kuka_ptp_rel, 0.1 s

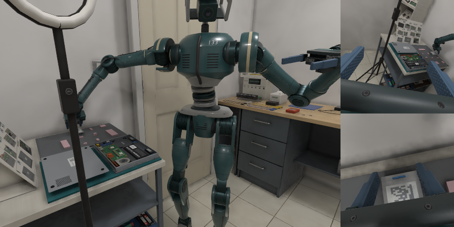R joints 69 76 -122 59 66 -57 -54, 241 -764 847, -32 -59 -74, -88 48 0, 63. L joints -21 44 61 117 132 -86 139, 307 372 1216, 51 -85 -15, -84 -53 11, 110. Torso joints 483. Base. Camera 1044 243 1234, -88 -38 -27, -39 92 -2

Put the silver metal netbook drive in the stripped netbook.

R: PTP_REL {A1 -0.38, A2 -0.30, A3 -0.04, A4 -0.36, A5 0.24, A6 0.30, A7 0.08}
R: GRIP(36.4)
